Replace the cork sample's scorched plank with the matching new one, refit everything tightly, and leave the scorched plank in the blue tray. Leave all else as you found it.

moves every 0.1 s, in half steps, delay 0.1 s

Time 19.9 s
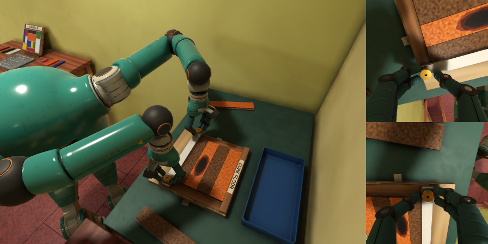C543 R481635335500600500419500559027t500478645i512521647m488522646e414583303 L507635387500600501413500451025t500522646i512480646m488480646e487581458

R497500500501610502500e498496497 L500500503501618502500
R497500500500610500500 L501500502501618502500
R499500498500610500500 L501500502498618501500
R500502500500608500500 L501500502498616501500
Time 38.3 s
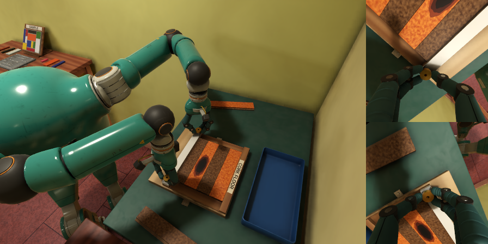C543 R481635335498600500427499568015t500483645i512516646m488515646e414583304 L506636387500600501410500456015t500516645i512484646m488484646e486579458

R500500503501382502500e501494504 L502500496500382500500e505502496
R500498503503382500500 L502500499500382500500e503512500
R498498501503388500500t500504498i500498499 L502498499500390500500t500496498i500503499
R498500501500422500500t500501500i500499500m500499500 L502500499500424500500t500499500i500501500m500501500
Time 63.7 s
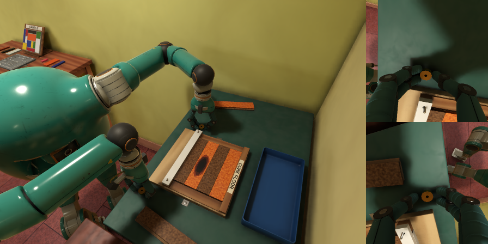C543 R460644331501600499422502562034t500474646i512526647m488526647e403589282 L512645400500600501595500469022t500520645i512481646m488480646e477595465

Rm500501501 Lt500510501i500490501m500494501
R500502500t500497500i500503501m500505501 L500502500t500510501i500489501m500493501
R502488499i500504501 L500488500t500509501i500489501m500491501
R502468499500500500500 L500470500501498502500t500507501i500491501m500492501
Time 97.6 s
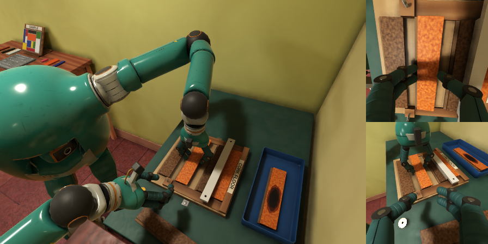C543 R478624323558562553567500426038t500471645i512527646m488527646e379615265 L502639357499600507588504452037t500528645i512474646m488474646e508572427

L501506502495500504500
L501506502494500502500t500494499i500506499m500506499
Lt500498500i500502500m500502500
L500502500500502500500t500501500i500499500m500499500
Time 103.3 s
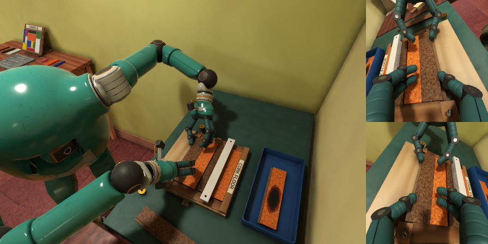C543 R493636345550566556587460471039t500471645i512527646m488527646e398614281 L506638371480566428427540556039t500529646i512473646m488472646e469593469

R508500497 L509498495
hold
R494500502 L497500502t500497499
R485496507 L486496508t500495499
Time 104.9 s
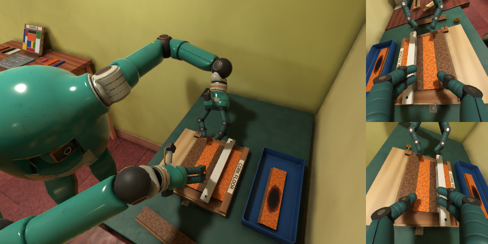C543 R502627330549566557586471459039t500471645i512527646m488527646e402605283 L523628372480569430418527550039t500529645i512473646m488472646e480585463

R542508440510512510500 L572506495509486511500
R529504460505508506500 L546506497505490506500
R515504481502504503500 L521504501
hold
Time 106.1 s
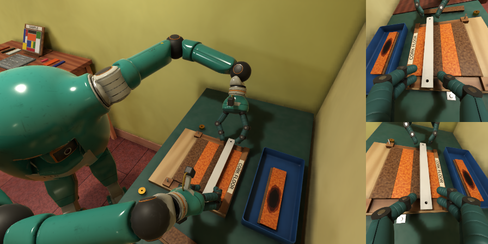C543 R508634321549566557585478452039t500471645i512527646m488527646e405605288 L534635372481571432413520545039t500529645i512473646m488472646e487586457

R498520501t500511500i500489500m500489500 L501520502t500489500i500511500m500512500
R500506500501502502500t500503500i500498500m500498500 L500506500502500499500t500497500i500502500m500502500
R500500500500500500500t500502500i500498500m500498500 Lt500498500i500502500m500502500
Rt500501500i500499500m500499500 L500500500501498502500t500499500i500501500m500501500
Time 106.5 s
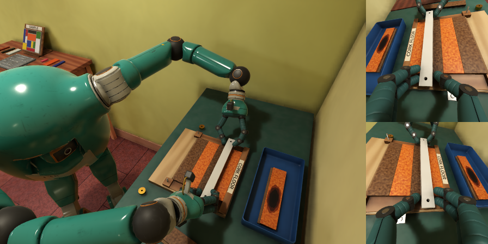C543 R508636321549566557585478452028t500477645i512522647m488522646e405606289 L534638372481571433413520546028t500523645i512478646m488478647e488587457

Rt500506499i500495499m500495499 Lt500494499i500505499m500505499
Rt500503500i500497500m500497500 L500500500500500500500t500497500i500503500m500503500
Rt500501500i500499500m500499500 Lt500499500i500501500m500501500
Rt500504499i500497499m500496499 Lt500496499i500502500m500504499
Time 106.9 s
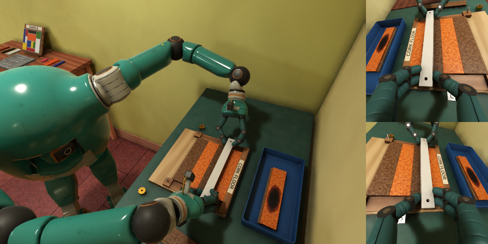C543 R508636322549566557585478452022t500480645i512518646m488520647e405606289 L534638372481571433413519545022t500520645i512481646m488480647e488587457

Rt500508497i500494498m500493498 Lt500492497i500506498m500507498
Rt500510497i500493498m500492498 Lt500491497i500507498m500508498
R500498500t500509497i500494498m500491497 L500498500t500491497i500506498m500510497
R497484500i500496499m500490497 L498484501e497490502
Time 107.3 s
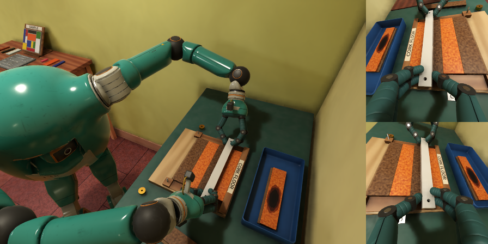C543 R508636322549566557585478452015t500484644i512511644m488520647e405606289 L534637372481571433413519545015t500516644i512488644m488480647e488587457

R492470503m500488497 L494470505m500512496e492484506
R471470515 L471472518e471488522
R442480530499502498500i500499500m500488496e456520443 L443482531499500498500i500501500e445496537
R419490542e442528434 L422490543e423500551
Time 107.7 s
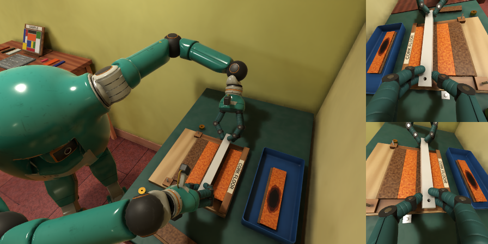C543 R502631325550566556584477452014t500484644i512510644m488520647e400607282 L528632375481571432413520545015t500516644i512489644m488480647e481584462

R408498548499500498500 L411496548499500498500e411516551
R410502547 L414500549499500498500e405532548
R419502542500498500500 L423502544
R445506530 L448506530
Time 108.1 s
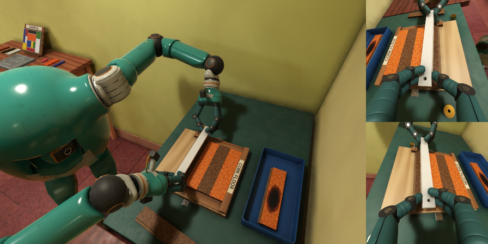C543 R483630335551565556584475452014t500483644i512509644m488519647e388613271 L509632385483571431413522544015t500516644i512489644m488480647e462589472

R471512515 L471512518500502500500
R491508505500500500500
L498504501
R499500498
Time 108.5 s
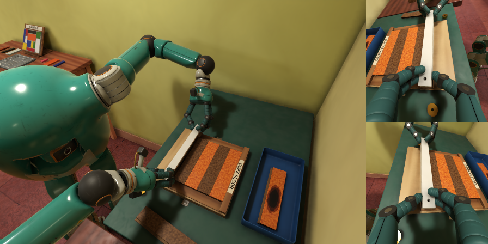C543 R480632337551565556584475452014t500483645i512509644m488519647e386615270 L505633387482571432413522545015t500516644i512489644m488480647e458590473

hold
hold
R502504499 L501502502
R503506498 L501506502
R502508499 L503508500
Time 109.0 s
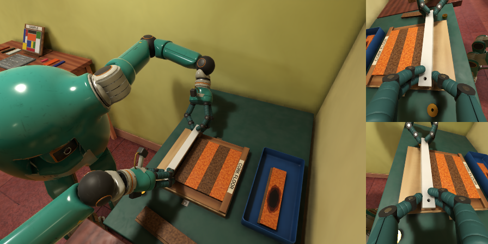C543 R480633337551565556584475452014t500483645i512509644m488519647e386615270 L505634387482571432414522545015t500516644i512489644m488480647e458590473

R500510497 L500508500
R499510498 L500510500
R499510498 L500512500
R500510500 L501512502
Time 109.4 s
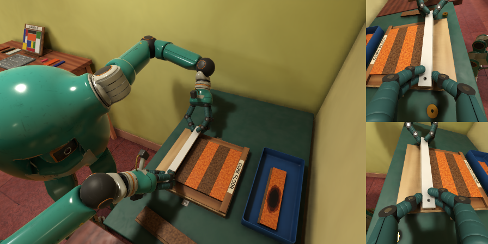C543 R480635337551565556584475452014t500483644i512509644m488519647e386616270 L506636387482571431413522545015t500516644i512489644m488480647e458591473

R500512500 L501510502
R500510500 L500510500
R499510498 L500510500
R499510498 L500510500
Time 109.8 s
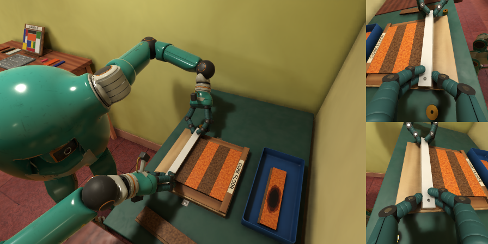C543 R480637337551565556584475452014t500483645i512509644m488519647e385618271 L506638387482571432414522545015t500516644i512489644m488480647e458592473

R499508498 L501508502
R500504500 Lm500513496
hold
hold
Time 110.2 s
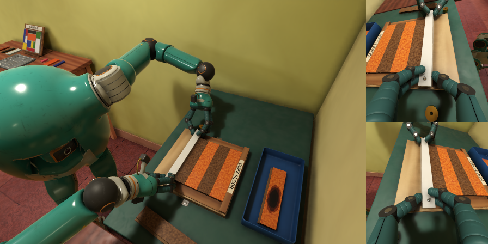C543 R480639337551565556584475452014t500483645i512509644m488519647e385618271 L506640387482571431414522545015t500517644i512489644m488480647e458593473

R499500498t500506499m500490497 Lt500494498m500510497
Rt500502499m500497499 Lt500498499m500503499
Rt500499500i500501500m500501500 Lt500501500i500499500m500499500
Rt500498499i500502500m500502500 Lt500502500i500497500m500498500
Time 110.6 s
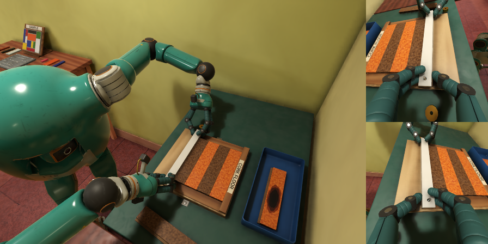C543 R480639337551565556584475452015t500482645i512510644m488520647e385618271 L506640387482571432414522545016t500518645i512489644m488479647e458593473

Rt500497500i500504500m500503500 Lt500503500i500496500m500497500
Rt500496500i500505501m500504500 Lt500504500i500495501m500496500
Rt500494501i500510502m500504500 Lt500506500i500491501m500496499
Ri500510502 Li500491502m500498500
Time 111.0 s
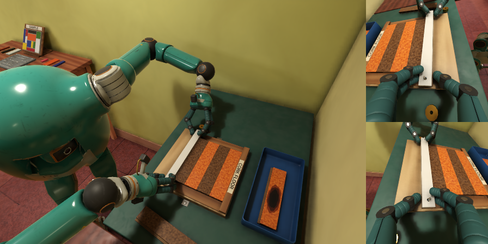C543 R480639336551565556584475452025t500478645i512515645m488524647e385618271 L506640387482571432413522545026t500522645i512483645m488476647e458593473

Ri500509501m500501499 Lt500504501i500493502
R500494500t500498500i500506501 L499496498i500495501
R500478500 L499478498
R497464500493494498500 L500464503502508493500
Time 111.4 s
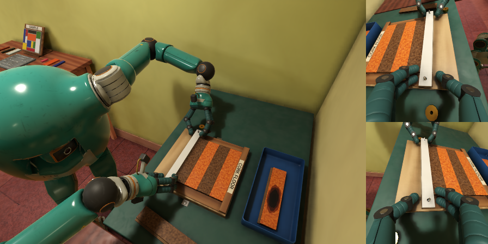C543 R480636336551566556584475452033t500474645i512524646m488525646e385617271 L506636387482571432414522546034t500526646i512476646m488475647e458592473

R490462497472472486500 L503464508504530472500
R484470495452450477500 L505470514507552450500
R478480494440434471500 L508480517508568438500e512502496
R474488492435424472500e516436495 L509488518510580434500e521504494
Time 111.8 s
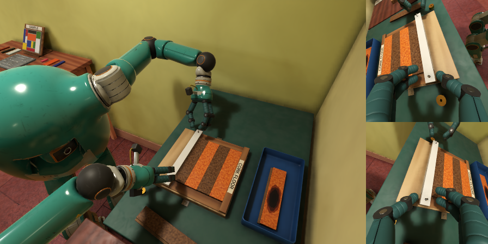C543 R476630335544575549588453492033t500474645i512525646m488525646e388607269 L507631390484579441445543572034t500526646i512475646m488475647e460591473

R473490491435418474500e516434501 L509490518512586437500e524506492
R475490491439414476500m500499500e518438507 L509490518515588441500e525504490
R474494492443410481500 L508494517514592446500e527504489
R475494494445408484500 L508496517515596451500
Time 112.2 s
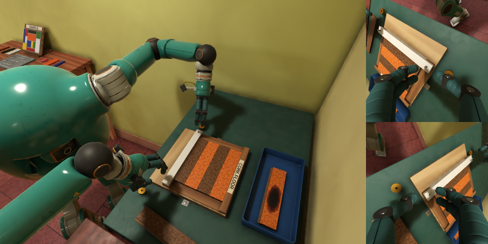C543 R470629333531588535559453565033t500474645i512525646m488525646e392594270 L509630394489590459521543588034t500526646i512475646m488475647e465592471

R478498494449404486500 L507500515516596455500
R480504493453402491500 L507508512519598460500
R482512493456400499500 L506516511522600466500
R484518495461398502500e526470530 L505520509521602471500e526492488
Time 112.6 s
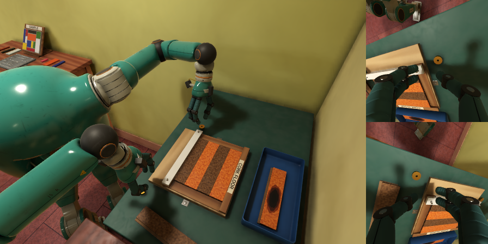C543 R465630331517597519494482598033t500474645i512525646m488524646e397587275 L510631398494598479585516550034t500526646i512475646m488475647e471593468

R483522498464396505500 L505520509522604476500
R485522497470402508500 L503520508522598483500
R488520497477416510500 L504518505519584488500
R492514496485438509500 L502512503515562493500e515476491
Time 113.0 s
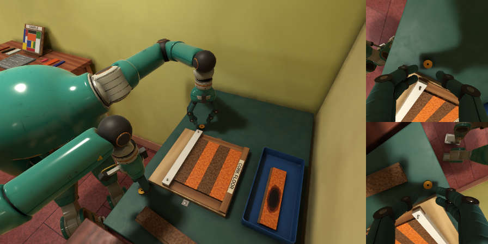C543 R462634330503600504431499572033t500474645i512525646m488524646e402583281 L511636400498600497598501482034t500526646i512475646m488475647e477591465

R494508499491466505500 L501506502508532497500e506474495
hold
hold
L500500500500500500500
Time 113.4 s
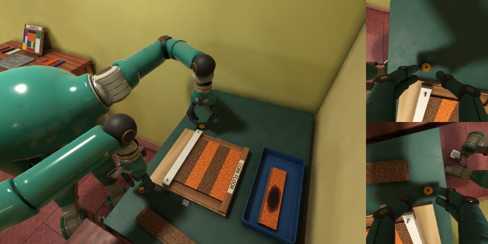C543 R461635330500600500421500561033t500474645i512525646m488524646e403583282 L512636400499600501595501468034t500526646i512475646m488475647e477588465

R501504502 L501506502
R498520501500502500500 L502520503
R498536501 L504534505
R498538501 L502536503
R500530500498502501500t500505500i500495500m500495500e502508503 L501530502t500494500i500505501m500506500
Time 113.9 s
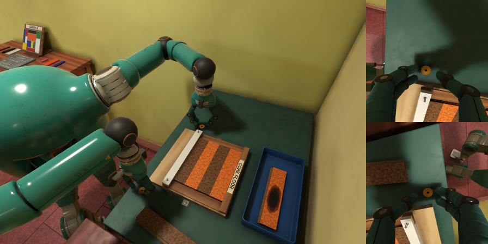C543 R461641330500600500421500562033t500474645i512525646m488524646e403587282 L512642401499600501595501468034t500526646i512475646m488475647e477590465

R500516500i500491500m500491500 L500516500i500510501
Rt500505500i500496500m500496500 L500504500500502500500t500494500i500505500m500506500
Rt500505500i500495500m500496500 L500500500500500500500t500494500i500506500m500506500
Rt500505500i500497500m500497500 Lt500496499i500503499m500503499
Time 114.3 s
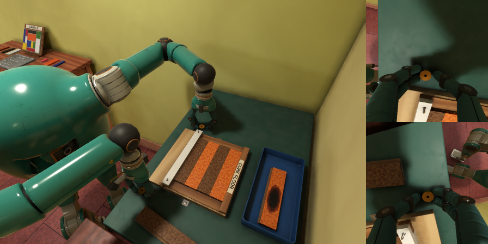C543 R461643330500600499422500562022t500479645i512519646m488518646e403587282 L512644401499600501595501468021t500520646i512482647m488481647e477590465

Rt500502500i500498500m500498500 Lt500493498i500506498m500506498
Rt500505498i500495499m500495499 Lt500490496i500508497m500508497
Rt500506497m500495498 Lt500493497i500506498m500506498
Rt500504498i500497499m500496499
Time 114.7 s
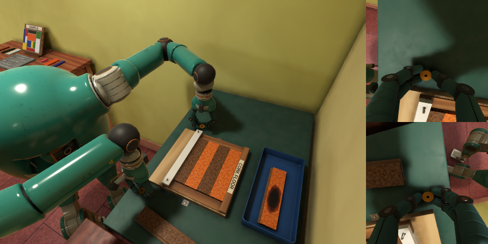C543 R461643330500600499422500562016t500483645i512516646m488516646e403587282 L512645401499600501595501468014t500516645i512485646m488484646e476590465

R500498500t500505499i500496499m500496499 L500494500t500494498i500506498m500506498
R500492500t500505498m500495498 L500476500
R500488500i500495498 L499460498500496500500t500493498
R500486500t500507498i500494498m500494498 L499452498500480500500
